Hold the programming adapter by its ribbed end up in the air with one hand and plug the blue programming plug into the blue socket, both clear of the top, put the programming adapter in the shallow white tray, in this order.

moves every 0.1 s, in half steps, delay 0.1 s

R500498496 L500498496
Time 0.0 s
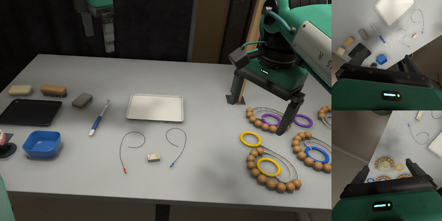C539 R549585349499600500439499580110e562541257 L457570403501600500561500421110e364508399

L499498498
R499498498 L496498500500498500500
R499498498 L491496505502496499500
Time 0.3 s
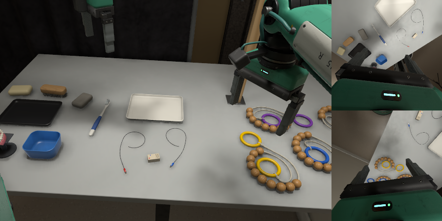C539 R549585348499600500439499580110e562541257 L457570403501600500561500421110e364508399

L485496511501494497500
L480496514500492496500e480508498
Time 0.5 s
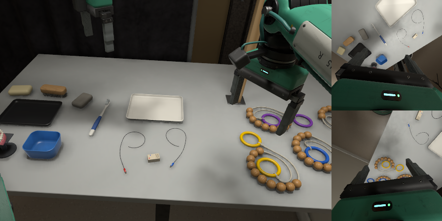C539 R549585349499600500439499580110e562541257 L456570403501600500562500421110e363508399

L476496518500488496500
L471496521500486496500
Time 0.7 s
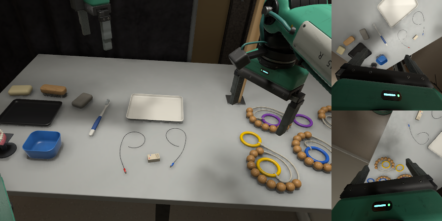C539 R549585349499600500439499580110e562541257 L454570406503600500564498423110e360510399

L467500526498484497500e468520497
L463502528498482497500e465520495
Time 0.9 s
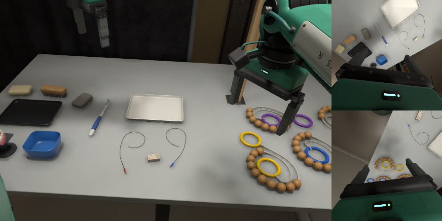C539 R549585349499600500439499580110e562541257 L452569407504600500567497426110e356512399

L461504529497482495500e460528498
L457506529496480493500e456536500
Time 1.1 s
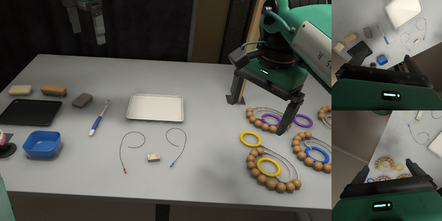C539 R549585349499600500439499580110e562541257 L447570412506600499573495432110e352515398

L457512529496480493500e455540498
L458518527493480492500e458546499
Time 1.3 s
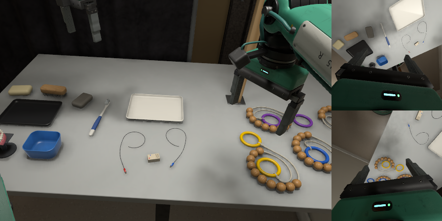C539 R549585349499600500439499580110e562541257 L443571415509600498578492437110e346519398

L458522524493480492500e460554502
L463528524492480493500e464558505
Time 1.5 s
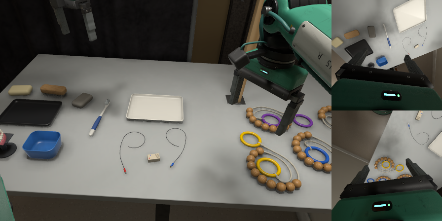C539 R549585349499600500439499580110e562541257 L439572418512599497581489442110e341525398

L469534518489482493500e470562508
L476538514489482493500e473566509
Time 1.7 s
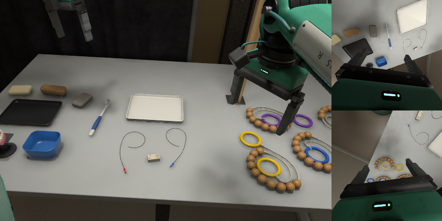C539 R549585349499600500439499580110e562541257 L435575421515599495585484449110e336532399

L485542511489484493500e483570514
L494546506487488494500e490578519
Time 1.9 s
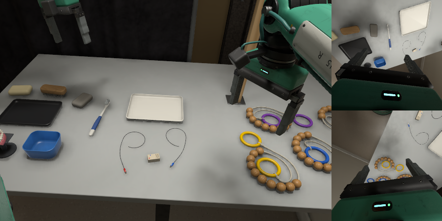C539 R549585349499600500439499580110e562541257 L432579423519598491587479456110e333539399

L503548501486490496500e500580523
L513548495486494496500e511578526
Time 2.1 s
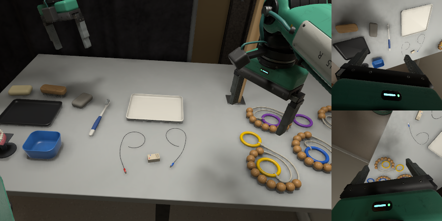C539 R549585349499600500439499580110e562541257 L431586425523596486589473463110e331547401

L524548489488496495500e519578528
L535546484489498497500e532576535
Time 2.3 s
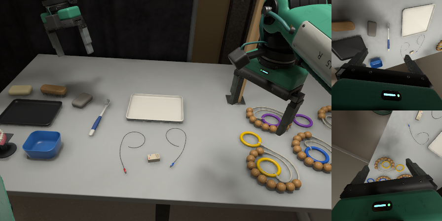C539 R549585349499600500439499580110e562541257 L432591425525595482590470467110e332555403

L545542481490500499500
Re499504503 L552538477491504501500e550566538
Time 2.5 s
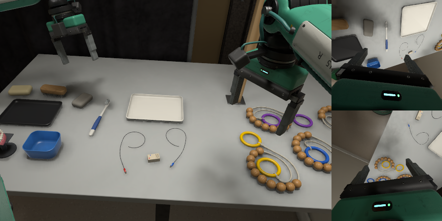C539 R549585349499600500439499580110e562541257 L434595424527594479590468469110e334563407

L556532472494506501500e556558537
L564526467497508502500e567548540
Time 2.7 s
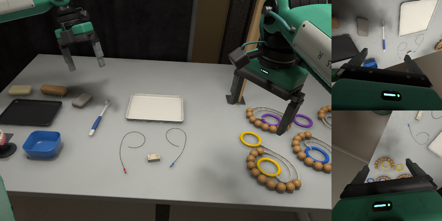C539 R549585349499600500439499580110e562541257 L441601422526593474589466470110e339570410

L563522466498508504500e572538537
L563514466500508504500e576524535
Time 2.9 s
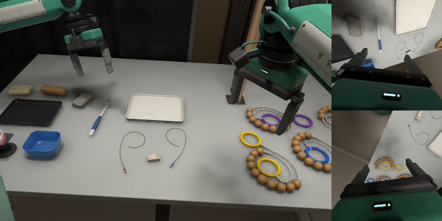C539 R549585349499600500439499580110e562541257 L448605419525593472589467468110e346575414

L563510466503510505500e575512533
L559506466506510506500e577504529
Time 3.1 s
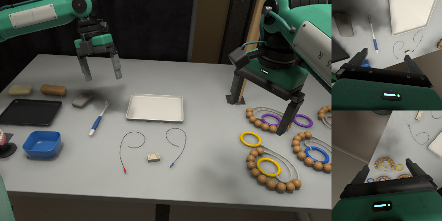C539 R549585349499600500439499580110e562541257 L455607415522593471588468465110e354578418

L557502467508510507500e578496527
L551498468509510508500e571486524
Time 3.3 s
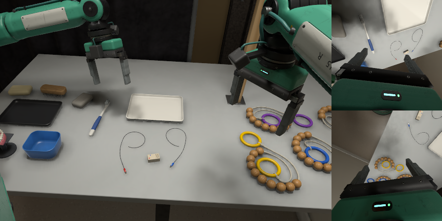C539 R549585349499600500439499580110e562541257 L462608412518594472588471461110e362578421

L548494470511510507500e569480520
L545492474513508506500e567476517
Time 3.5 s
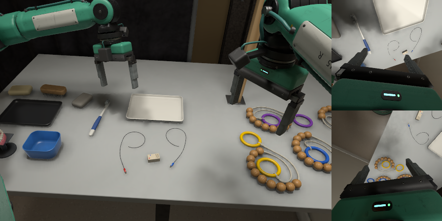C539 R549585349499600500439499580110e562541257 L468608408514596474587476457110e369576424

L540490477514506508500e565472513
L532490479514506508500e559472510
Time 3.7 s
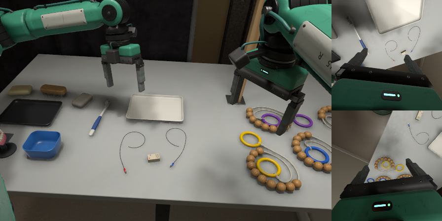C539 R549585349499600500439499580110e562541257 L473607406511597479586480453110e376574425

Re499500503 L528490481515506505500e552468507
L525490483515506505500e544470505
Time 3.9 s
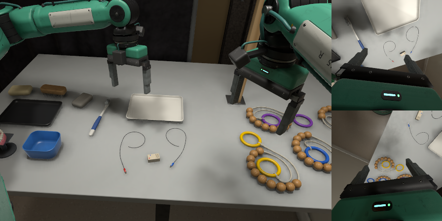C539 R549585349499600500439499580110e562541257 L477606404507598483586486450110e383570426

L523488487515504505500e543470503
L517490490512504505500e535470501
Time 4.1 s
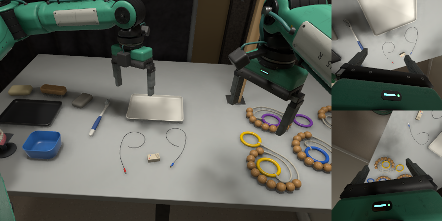C539 R549585349499600500439499580110e562541257 L479605402504599489585491448110e387567427

L514490492511502503500e530474499
L512490493509502504500e530480499
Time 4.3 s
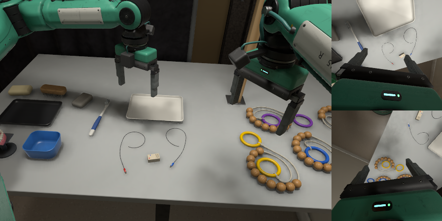C539 R549585349499600500439499580110e562541257 L482605401502600494584495446110e391563427

L508492493506502503500e522482499
L504494495505502501500
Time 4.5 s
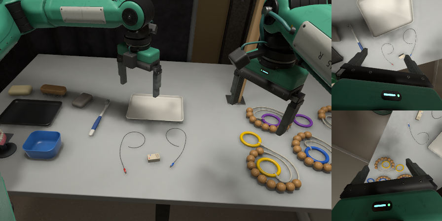C539 R549585349499600500439499580110e562541257 L483604401501600497584498446110e394561427

L502494496
hold
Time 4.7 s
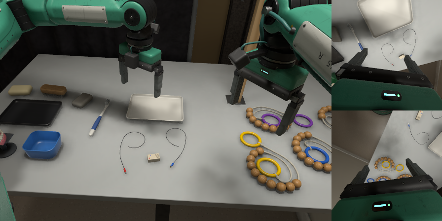C539 R549585349499600500439499580110e562541257 L484603401500600499583499445110e395559427

hold
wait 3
L500496496
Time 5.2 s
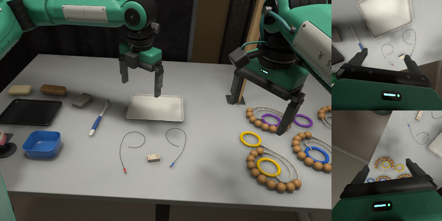C539 R549585349499600500439499580110e562541257 L484603400500600500583500445110e395559427

hold
hold
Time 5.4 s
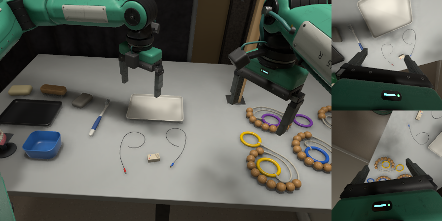C539 R549585349499600500439499580110e562541257 L484603400500600500583500445110e395559427

L498498497
hold
R496500498501500502460 L500498496500500500460
R488506500499502505460 L500500496500500500460
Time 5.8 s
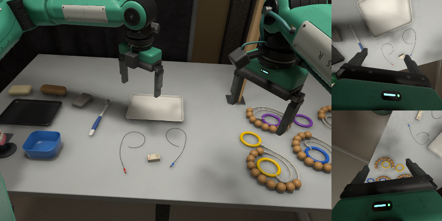C539 R549585349499600500439499580110e562541257 L484603400500600500583500445110e395559427

R475516505498506513460 L501502495500500500460
R457530513494510522460 L503504494500500500460
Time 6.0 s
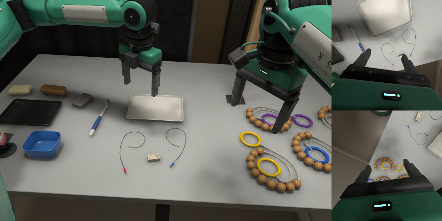C539 R548586349497600500440498580085e562541257 L484603400500600499583500445081e395559427

R440544521490516531473 L506504490503500501463
R422558529489520541500 L508508486
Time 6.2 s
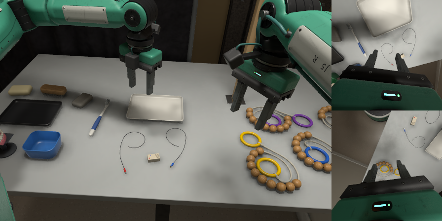C539 R543589350489599498443495582047e562544260 L484603399500600499583500445043e396560427

R408566532486522547500 L510510485500500500500
R399570533479524551500 L511512482
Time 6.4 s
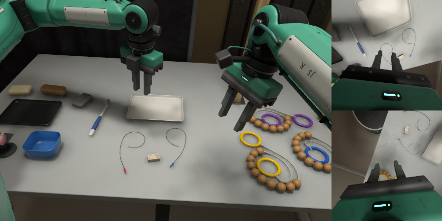C539 R535595354474597495451491586042e562551265 L485604398500600500583500445028e397560427

R397570534477524552500e481586559 L511512480
R396570537475522553500e475590556 L513514479
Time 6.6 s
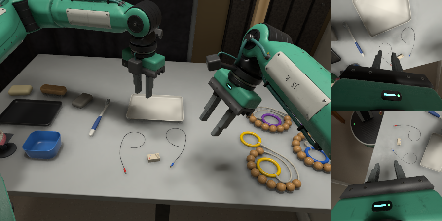C539 R527601357460591492458490590042e561560271 L486606397500600500583500445028e399560427

R402566534475520549500 L513512479
R411564530475516545500 L511512482
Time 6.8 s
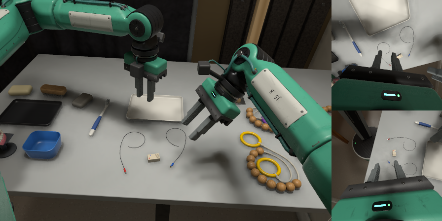C539 R513610362438577487470492595042e558569277 L488608395500600500583500445028e401561427

R432562523481512534500 L508510486
R463568512489506520500 L506506487
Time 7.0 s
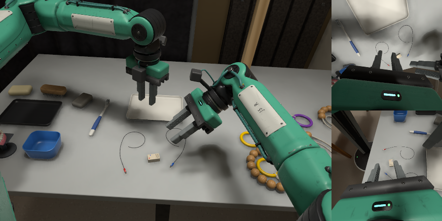C539 R505616365428567485476496597042e554579282 L489609393500600500583500445028e403561426

R488564503 L505502488
R496550498501502502500 L504502491
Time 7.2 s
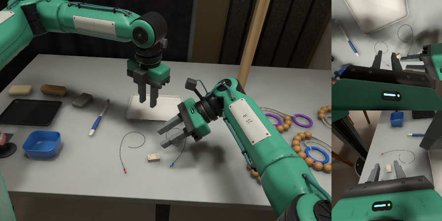C539 R499625368419556483480500598042e552587285 L490610392500600500583500445028e404562426

R498530497
R501512497
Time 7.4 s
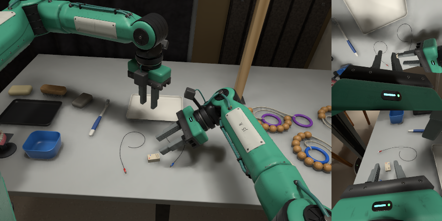C539 R498631368418556484480500598042e551590285 L490611391500600500583500445028e405562426

hold
hold
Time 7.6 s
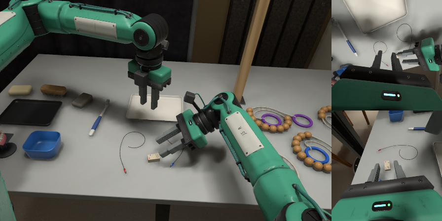C539 R498633368418556484481500598042e550591285 L490611391500600500583500445028e405562426

hold
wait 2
R498498497
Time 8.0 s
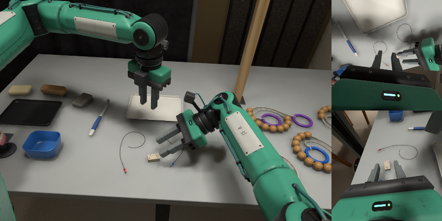C539 R498633368419556484481500598042e550591285 L490611391500600500583500445028e405562426

R499496494
hold
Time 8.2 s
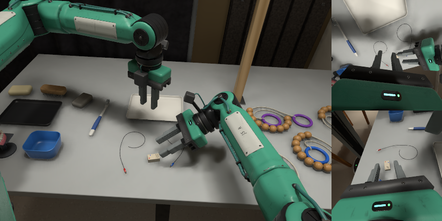C539 R498633368419556484481500598042e550591285 L490611391500600500583500445028e405562426

hold
hold
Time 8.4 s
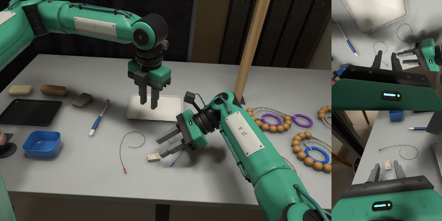C539 R498633368419556484481500598042e551591284 L490611391500600500583500445028e405562426

R495508496500500500489
R494518494
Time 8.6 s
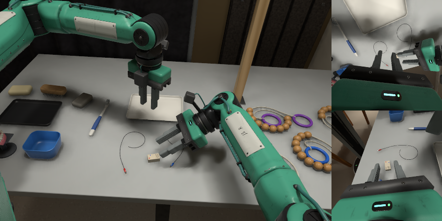C539 R498633368419556484481500598042e551591284 L490611391500600500583500445028e405562426

R494526494498498501500
R495528496
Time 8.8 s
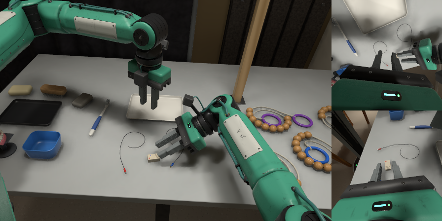C539 R497636367419556484481500598031e550592284 L490611391500600500583500445028e405562426

R495528496501500502500e493512504
R500522496
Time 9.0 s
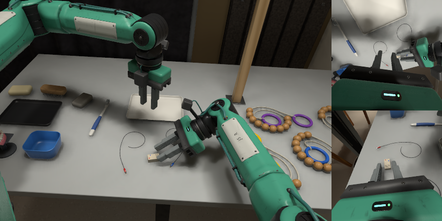C539 R497639367418555483480500598031e549594285 L490611391500600500583500445028e405562426

R502512496
hold
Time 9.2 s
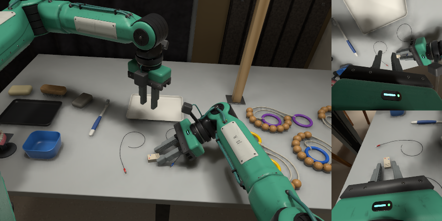C539 R497641367418555483480500598031e549595284 L490611391500600500583500445028e405562426

hold
hold
R498498497500500500469
